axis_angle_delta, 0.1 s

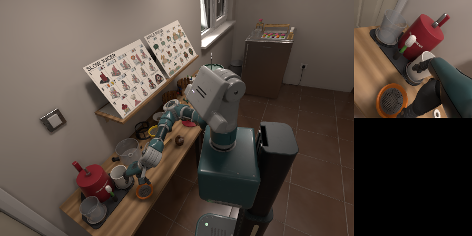R 451 -14 873, 4 -1 -100, 100 9 4, 96, tips 15 -12 123, 23 103 125, 6 106 126, -10 40 63, -21 39 57. Base. Camera 47 386 1661, 26 -73 -63, -96 -25 -12

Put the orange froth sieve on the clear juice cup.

position: -1.2 0.1 -3.6; rotation: -0.01 0.23 0.97 6.3; thumb: 0.0 0.0 0.0; index: 0.0 0.2 -0.1; middle: 0.0 0.0 0.0; ring: 0.0 0.0 0.1; little: 0.0 0.0 0.2
base: 0.0 0.0 0.0
